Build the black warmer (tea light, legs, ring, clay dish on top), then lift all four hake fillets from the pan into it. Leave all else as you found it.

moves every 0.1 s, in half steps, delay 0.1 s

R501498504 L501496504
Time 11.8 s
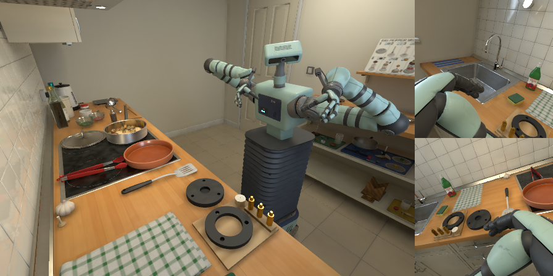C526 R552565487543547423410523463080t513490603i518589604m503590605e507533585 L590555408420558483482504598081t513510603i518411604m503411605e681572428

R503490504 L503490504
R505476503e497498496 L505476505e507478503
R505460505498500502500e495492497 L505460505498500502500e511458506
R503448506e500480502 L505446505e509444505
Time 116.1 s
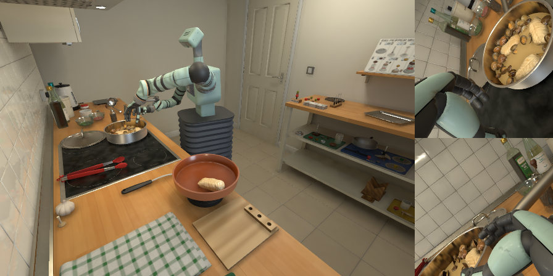C526 R382610574501510401400500499046t513510604i518569605m503569605e431616686 L400593497486596475588500452044t513489605i518432605m503433605e491529469

L449500591501532503500
L459500576502528501500
L471500557502520501500
L486500531500510500500
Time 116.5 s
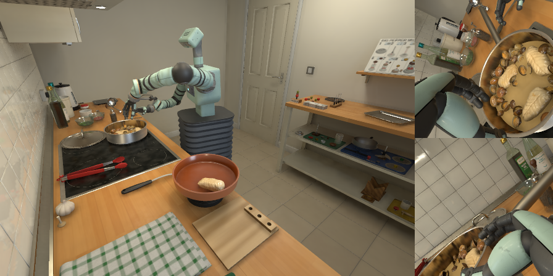C526 R382610574501510401400500499046t513510604i518569605m503569605e431616686 L389594516480596478574500432044t513489605i518432605m503433605e474530473

L497498510500504500500
hold
hold
hold
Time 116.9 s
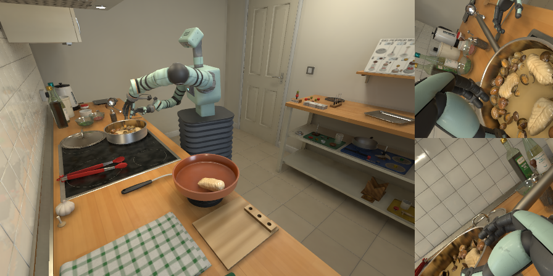C526 R382610574501510401400500499046t513510604i518569605m503569605e431616686 L387594520479596480570500429044t513489605i518432605m503433605e470531474

hold
L503498499
hold
hold
hold
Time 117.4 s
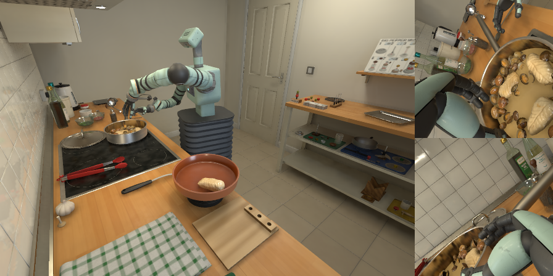C526 R382610574501510401400500499046t513510604i518569605m503569605e431616686 L387594519479596480570500429044t513489605i518432605m503433605e470531474

L498522504t500501500i500499501m500499501
L494548508
L490568511499500502500i500499500m500499500
L490580511t500501500
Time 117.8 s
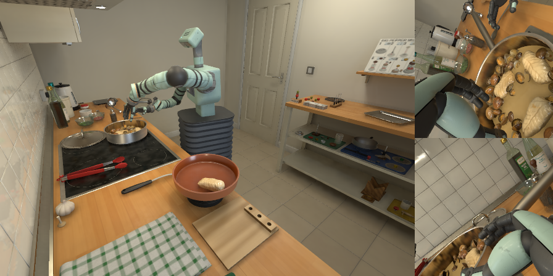C526 R382610574501510401400500499046t513510604i518569605m503569605e431616686 L385602520479596480570500429046t513489605i518431606m503432606e468534474

L495578509
L499568506
L501558503e484538505
L502546501e488528505
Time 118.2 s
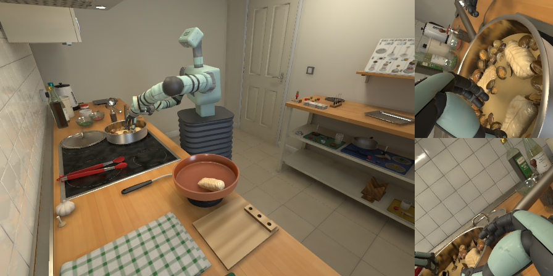C526 R382610574501510401400500499046t513510604i518569605m503569605e431616686 L384618522479596479570500429046t513490605i518431605m503431605e463544475

L502524501
L504506502
hold
L502496501
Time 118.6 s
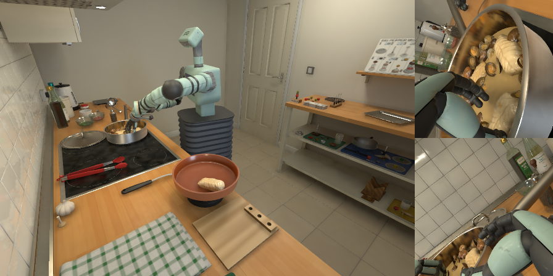C526 R382610574501510401400500499046t513510604i518569605m503569605e431616686 L384624522479595479570500429046t513490605i518431605m503431605e462548475

L500498500
L502502501
L502504501
L502506501
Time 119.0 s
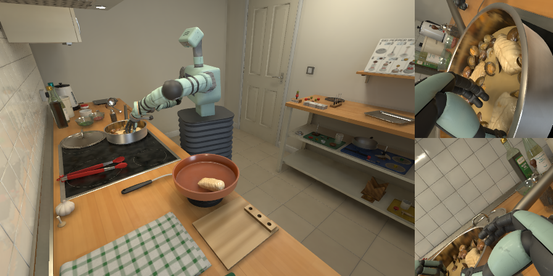C526 R382610574501510401400500499046t513510604i518569605m503569605e431616686 L384624522479596479570500429046t513490605i518431605m503431605e462549475

L502506501
L502506501
L501506503500498500500
L503506504
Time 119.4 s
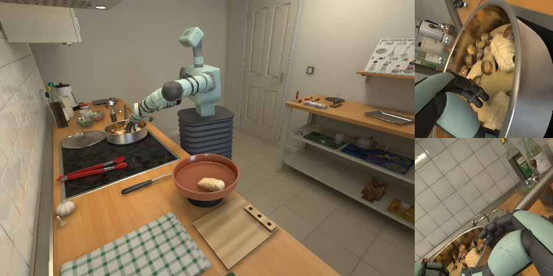C526 R382610574501510401400500499046t513510604i518569605m503569605e431616686 L384626522479596479570500429046t513490605i518431605m503431605e461550476

L504506502
L502506501
L502508501
L502508501
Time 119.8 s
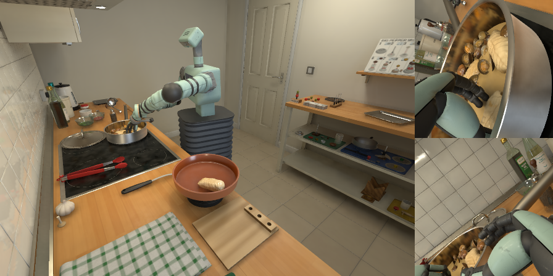C526 R382610574501510401400500499046t513510604i518569605m503569605e431616686 L384628522479596479571500429046t513490605i518431605m503431605e461552476

L502506501
hold
L503500499
Lt500502500
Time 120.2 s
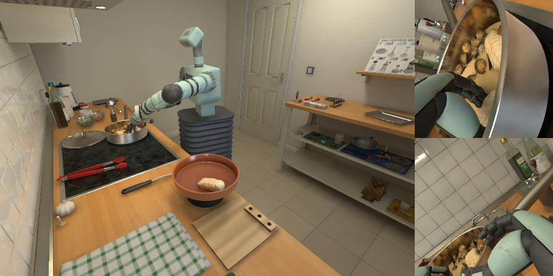C526 R382610574501510401400500499046t513510604i518569605m503569605e431616686 L384630522479596479571500429046t513489605i518431605m503431605e461553476

hold
Lt500499500i500502500m500502500
Lt500493500i500507500m500507500
Lt500489500i500512500m500512500
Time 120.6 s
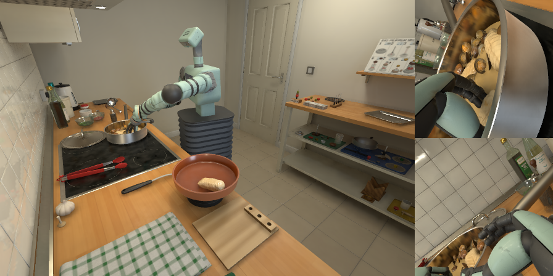C526 R382610574501510401400500499046t513510604i518569605m503569605e431616686 L384630522479596479571500429044t513488605i518432605m503432605e461553476

Lt500489500i500512500m500512500
Lt500489500i500512500m500511500
Lt501495499i500503499m501502499
Lt501492499i499505499m501503499
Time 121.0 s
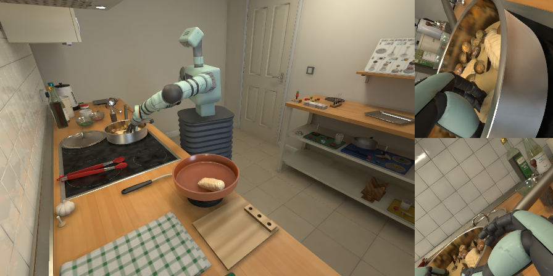C526 R382610574501510401400500499046t513510604i518569605m503569605e431616686 L384630522479596479571500429028t512483606i518442606m503443606e461553476

L502488501t501490498i499505499m500504499
L502474501
L502466501m500504499
L502462501
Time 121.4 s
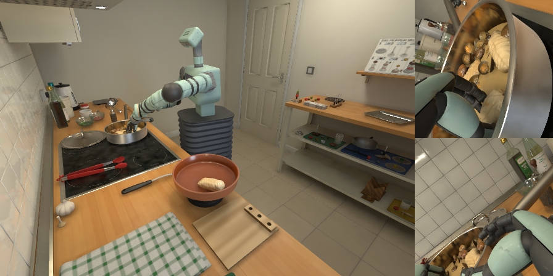C526 R382610574501510401400500499046t513510604i518569605m503569605e431616686 L384627522479596479571500429027t513482605i518442606m503444606e461552476

L502456501
L502448501
L499432506i500505499
L495414511
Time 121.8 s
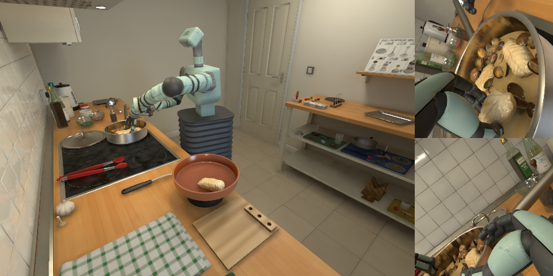C526 R382610574501510401400500499046t513510604i518569605m503569605e431616686 L384617522479596479571500429026t513481605i517442606m503444606e463545475

L490408515t500491499i500506499
L490410520
L491424518t500491498e495458513
L493440514m500504499e496466512
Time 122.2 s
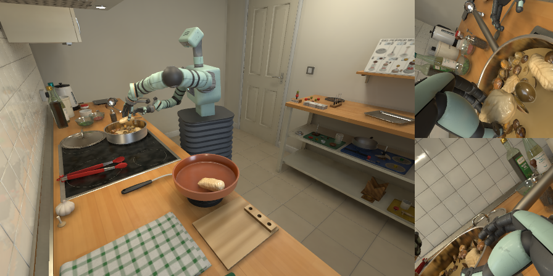C526 R382610574501510401400500499046t513510604i518569605m503569605e431616686 L381598525479596479571500429025t512481605i518443606m503444606e463534477

L495464509t501491498e496484507
Le498492504
hold
hold
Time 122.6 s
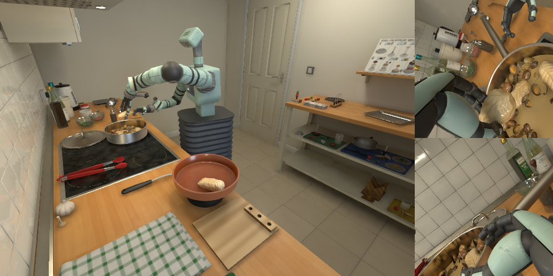C526 R382610574501510401400500499046t513510604i518569605m503569605e431616686 L380592527479596479571500429025t513481605i518443606m503444606e463529478

hold
hold
L516496477500494500500
L530494450500486500500
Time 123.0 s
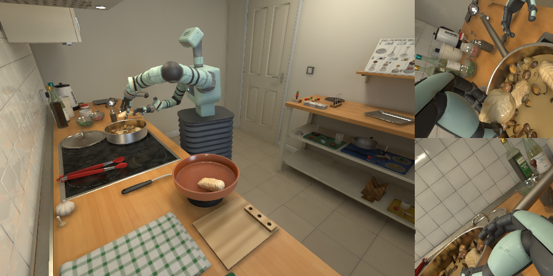C526 R382610574501510401400500499046t513510604i518569605m503569605e431616686 L381592526479596479571500430025t513481605i518443606m503444606e463529478

L543492428500478500500
L553490415500472500500
L556492407500470500500
L556492407501472498500
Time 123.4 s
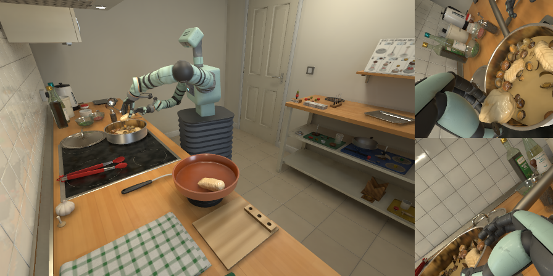C526 R382610574501510401400500499046t513510604i518569605m503569605e431616686 L390591509483596476582501443024t513481605i518443606m503444606e476528472

L556492407499472497500
L557492410498470499500
L559492411498468499500
L561492412498470499500
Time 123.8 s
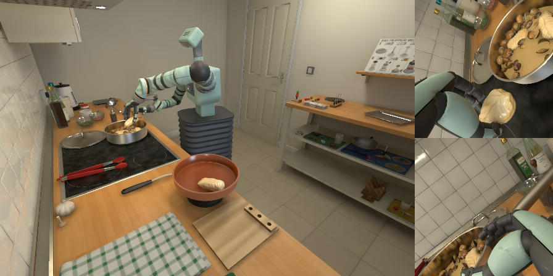C526 R382610574501510401400500499046t513510604i518569605m503569605e431616686 L403590488489596473593500463024t513481605i518443606m503444606e494528468

L562492413500470500500
L564492414500470500500
L566492415498470499500
L568492416498468499500
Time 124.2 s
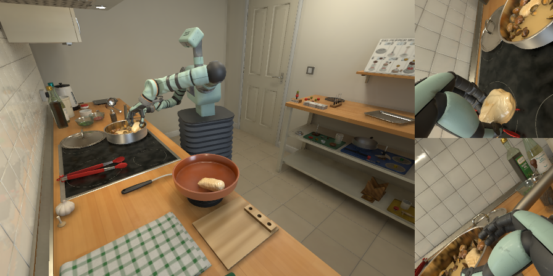C526 R382610574501510401400500499046t513510604i518569605m503569605e431616686 L417589468495596472599501485024t513481605i518443606m503444606e510529469

L570492419498468499500
L571492422498468499500
L575494424501468498500
L578494425501468498500
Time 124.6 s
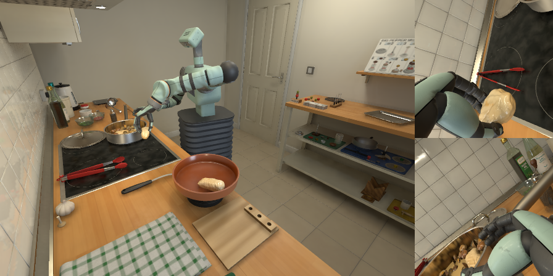C526 R382610574501510401400500499046t513510604i518569605m503569605e431616686 L432588450503596471600500510024t513481605i518443606m503444606e524529472

L581494429498468499500e546506519
L582494432498468499500e546510519
L586496436498468499500
L589496440498468499500
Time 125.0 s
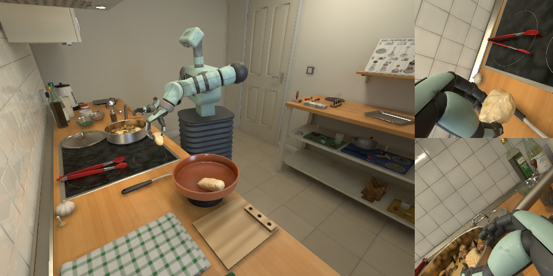C526 R382610574501510401400500499046t513510604i518569605m503569605e431616686 L451588434510596473594500533024t513480605i518443606m503444606e535530476

L593496444498468499500
L595498450498468499500
L598498453498468499500
L599498456500468500500e534504526
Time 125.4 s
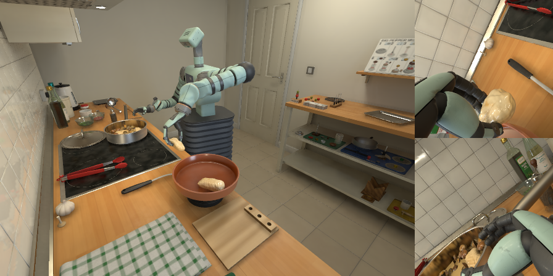C526 R382610574501510401400500499046t513510604i518569605m503569605e431616685 L471589421516596476583500555024t513480605i518443606m503444606e544531482

L599498456500468500500e529508522
L599498456499470497500e522506518
L599498456499470497500
L596502457498470499500
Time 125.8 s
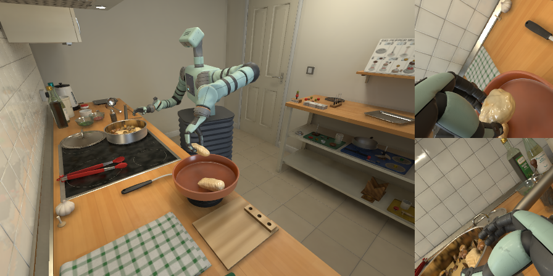C526 R382610574501510401400500499046t513510604i518569605m503569605e431616685 L494589411522596481568499573024t513480605i518443606m503444606e550532487

L584516462498472499500
L569534470498476499500
L540552482500486500500e492508489
L516562495e489510486
